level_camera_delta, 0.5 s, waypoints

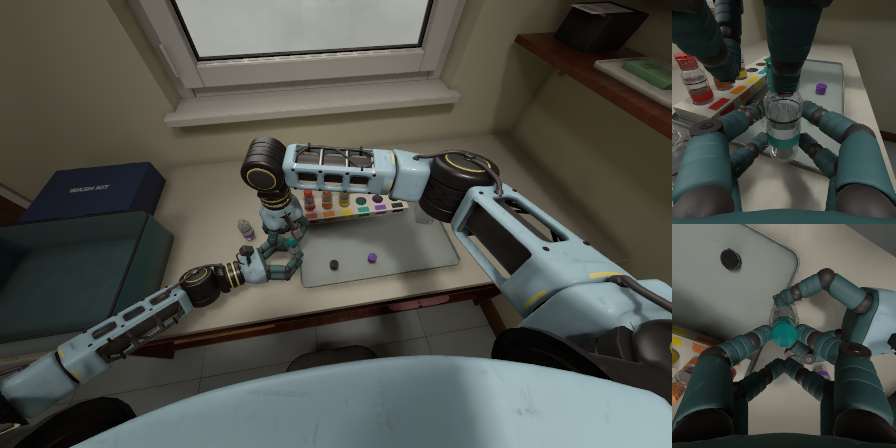R -116 471 283, -1 100 0, -83 -1 -56, 18, tips 18 -17 130, 19 17 131, -19 5 127, -19 -5 127. L -108 531 264, 86 20 47, 48 0 -88, 25, tips 19 20 130, 19 -21 130, -19 -21 130, -19 21 130. Base. Head -8 56. Camera 603, 0 83 56, 100 0 0

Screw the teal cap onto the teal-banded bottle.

R524501499499645499485t500521491i500466481m500481488r500519489 L499500500500500500485t500486495i500523491m500525490r500475489 B500500500
